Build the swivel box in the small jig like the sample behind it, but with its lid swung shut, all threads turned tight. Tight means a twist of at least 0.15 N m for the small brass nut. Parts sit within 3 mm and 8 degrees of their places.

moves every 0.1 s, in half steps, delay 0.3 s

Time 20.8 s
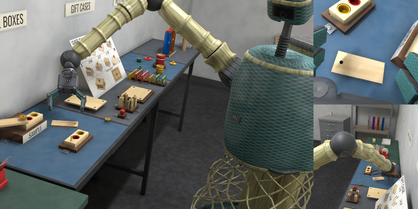C523 R429652571511566426401500485112e502546674

R501528494
R502518496
hold
hold
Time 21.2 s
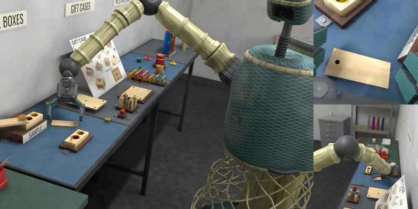C523 R429661568511566426401500485112e498551671

R500498500
R500500500502500500483
hold
hold
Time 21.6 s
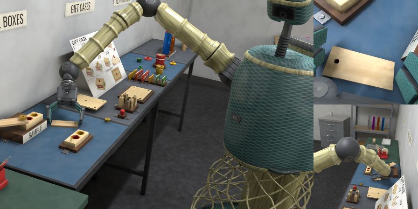C523 R429664568511566425401500485112e498553671

hold
hold
hold
hold
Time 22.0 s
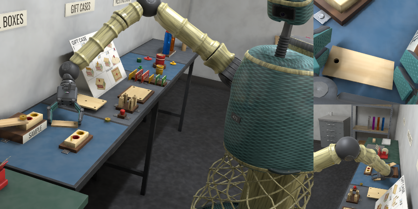C523 R429664568511566426401500485103e498553671

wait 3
R506470505500516502500
R509444507500532502500
R512436503500544500500
R507450491500554500500
R504460482500558500500
R504464478500558500500
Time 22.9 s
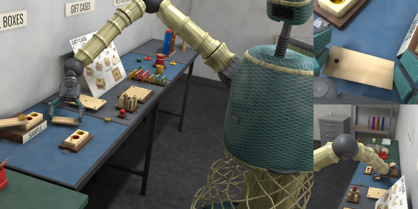C523 R430656569498566425400500502103e505543676

R505470468502558500500
R506480460502558500500
R506490458500558500500e497494466
R506496458500558502500
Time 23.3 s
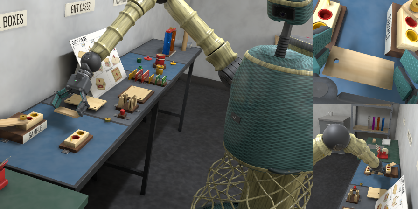C523 R431648566471566431408501539103e510535677

R504500456500558502500
R504502454500558500500
R506504454502558500500e507484378
R506504456502558502500e515486365
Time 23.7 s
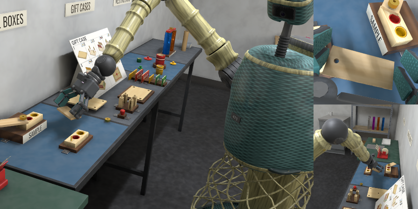C523 R433645557441566453439501579103e511532664

R504506456502560502500
R504508456500558500500
R504510458500556500500
R508510461500552500500
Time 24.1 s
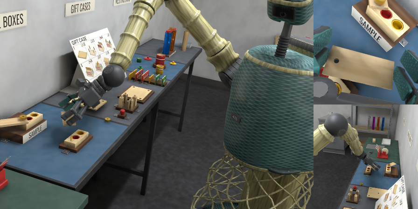C523 R434646549428566479473501596103e512530644

R507508469502540500500
R504506480502528500500
R501502490500514500500
hold
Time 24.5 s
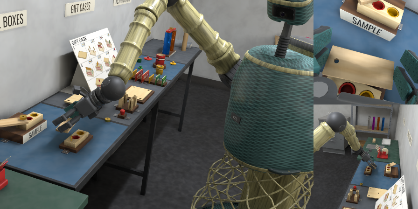C523 R435648539427567514520501598103e514535615

hold
hold
R500500500
hold
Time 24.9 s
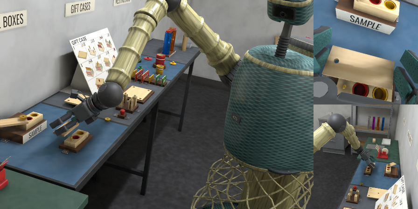C523 R436649537428566521529500596103e514536612

hold
R498500500
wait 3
R525502508500500504500
R547504514499500506500
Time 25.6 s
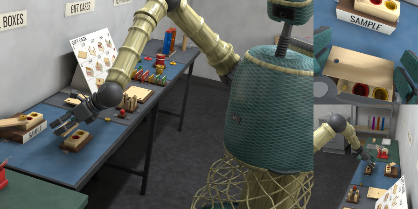C523 R435649537428566521529500596103e514537612

R547508512
R533512509502500502500
R516512505
hold
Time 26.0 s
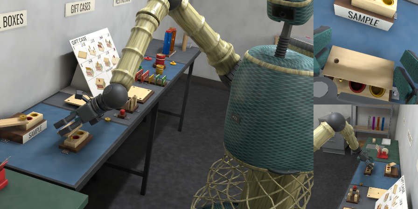C523 R440650539427565521528502596103e516534612

hold
hold
hold
hold
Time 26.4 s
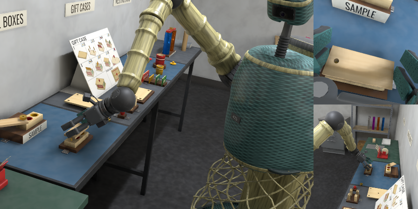C523 R445651540426564521528501596103e517533611

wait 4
R502500498
R502502498
R502504498
R500506498
R500506500
R500508500
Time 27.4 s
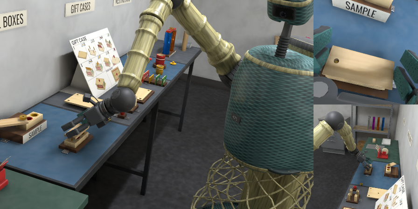C523 R445652540426564521528501596103e517534610

R500510500
R500510500
R500508500
R502508500
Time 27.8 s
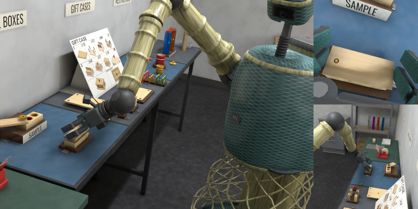C523 R445654540426564521528501596103e517534610

R502510500
R500510500
R500506500
hold
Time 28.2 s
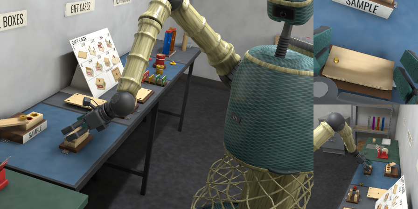C523 R445656540426564521528501596103e516536609

hold
R500500500 B500500500
hold
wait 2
R500500500500500500510
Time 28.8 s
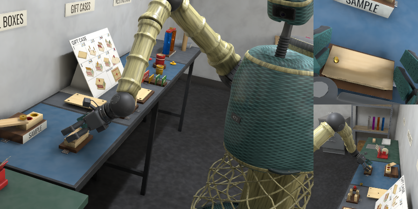C523 R445656540426564521528501596103e516536609

hold
hold
hold
R502492500500496496500
R504468504503486488500
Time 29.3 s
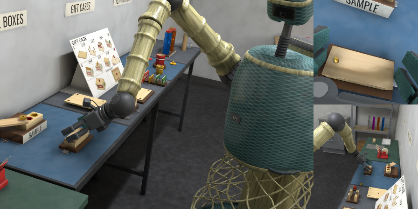C523 R445656540426564521528501596112e516536609

R508444517504476476500
R520430540505470466500
R532436565508464463460
R542462582508460461460
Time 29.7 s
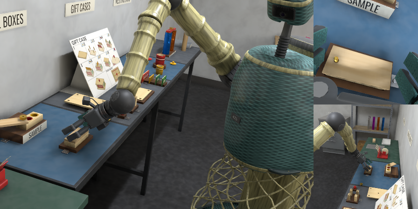C523 R445653540428566518524499597112e516534613

R547488595508460461460
R549500599508462459460
R551504599508462459471
R551508599508462459500
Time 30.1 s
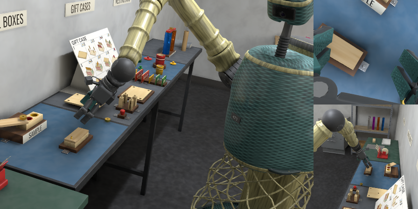C523 R453641555447585504492490599077e514527654

R549518597508462459500
R544538587510462461500
R537550572509466465500
R526546549507476472500
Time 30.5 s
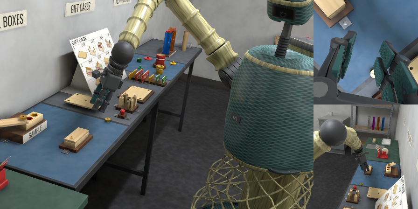C523 R464642577474597497460492591040e512537685

R517534530504484480500
R509516513503492490500
hold
hold
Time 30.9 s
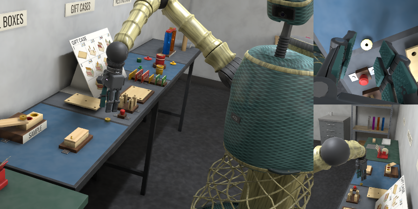C523 R470650590496600499441499581040e509546696

hold
R500502500
hold
hold
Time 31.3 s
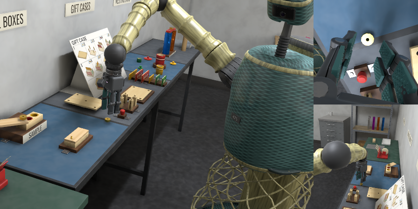C523 R471652592500600500438500579040e508548697

R502500498
hold
hold
R496516498
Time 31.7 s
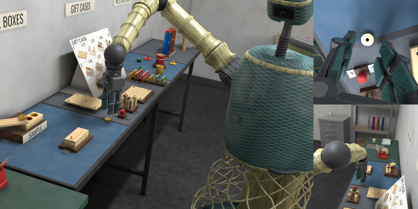C523 R471653592500600500438500579040e508549697

R492534495
R492538495
R494534495
R498528498
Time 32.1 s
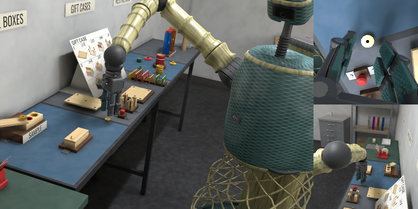C523 R471657591500600500438500579040e507550695

R500522500
R502512500
R502504500
hold
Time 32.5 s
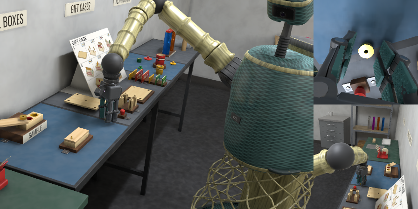C523 R470663591500600500438500579040e505552693

R500500500500500500472
hold
hold
hold
hold
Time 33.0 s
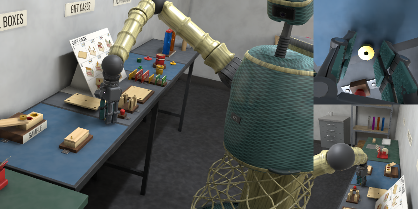C523 R470664591500600500438500579040e504552693

hold
hold
R502498498
R502496498
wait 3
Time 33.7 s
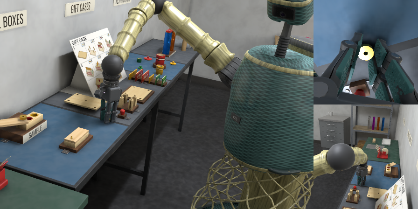C523 R470664591500600500438500579022e504552693

R498476496500486500500
R495452489500470500500
R490434477500458500500
R481432462500450500500
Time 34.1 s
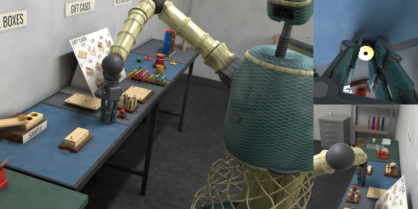C523 R470662591500600500435500576022e505552693

R473450443500446500500
R469472429500446500500
R465490420500446500500
R464498418500446502500
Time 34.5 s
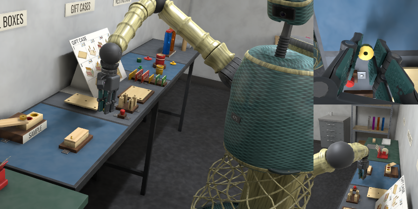C523 R467649585500600500415500552022e505551692

R464500418500448502500
R464500418500448502500
R463500420498446502500
R463500420498446500500
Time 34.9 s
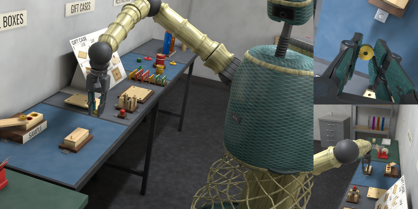C523 R459647567500600500401500513022e499553677

R463502420500446500500
R465504418500446502500
R467506423498450502500
R468508433498454502500
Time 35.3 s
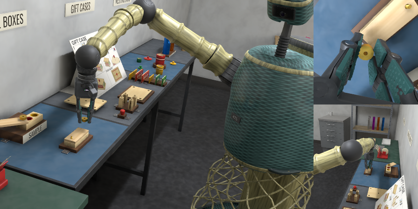C523 R450647548501600501405501468022e492561656

R475510447498464502500
R485508466500470502500
R494502483500454502500
R498500496500434502500
